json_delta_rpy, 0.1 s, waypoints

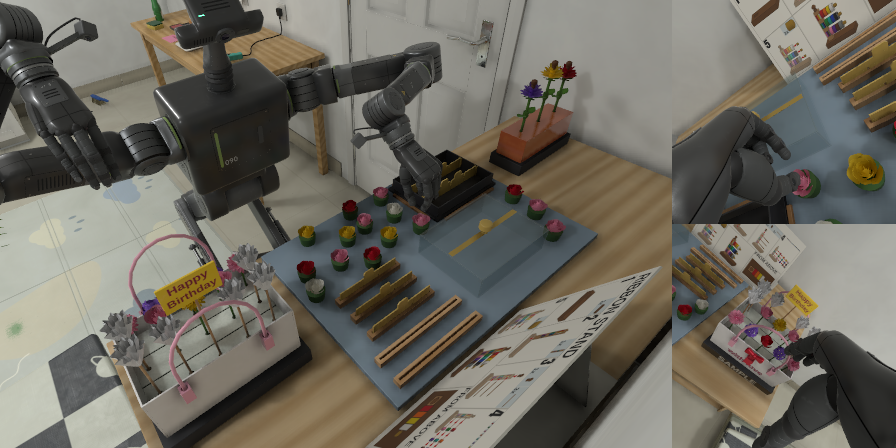R 296 -324 355, 0 0 -100, 99 11 0, 96, tips 15 -12 123, 21 106 124, 4 106 125, -13 107 122, -28 104 102. L 519 216 110, 10 0 -100, -99 -12 -10, 7, tips 15 -31 125, 16 -63 125, 7 -44 74, -10 -40 66, -21 -39 59. Base. Camera 1013 -340 723, -61 41 -67, 60 80 -6

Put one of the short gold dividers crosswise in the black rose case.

{"right": {"position": {"x": -0.3, "y": 0.3, "z": 0.1}, "rotation": {"roll": 0.4, "pitch": -0.1, "yaw": 0.0}, "thumb": {"thumb_x": 0.0, "thumb_y": 0.1, "thumb_z": 0.0}, "index": {"index_x": 0.0, "index_y": -0.1, "index_z": 0.0}, "ring": {"ring_x": 0.0, "ring_y": -0.1, "ring_z": 0.0}}, "left": {"position": {"x": 22.9, "y": -82.8, "z": -0.7}, "rotation": {"roll": -1.1, "pitch": -1.6, "yaw": -0.5}, "thumb": {"thumb_x": 0.0, "thumb_y": 0.2, "thumb_z": 0.0}, "index": {"index_x": -0.1, "index_y": 0.0, "index_z": 0.0}, "middle": {"middle_x": 0.0, "middle_y": 0.0, "middle_z": 0.1}, "ring": {"ring_x": -0.1, "ring_y": 0.0, "ring_z": -0.3}, "little": {"little_x": -0.4, "little_y": -0.2, "little_z": -0.6}}, "base": {"forward": 0.5, "left": -0.5, "turn_left": 0.0}}
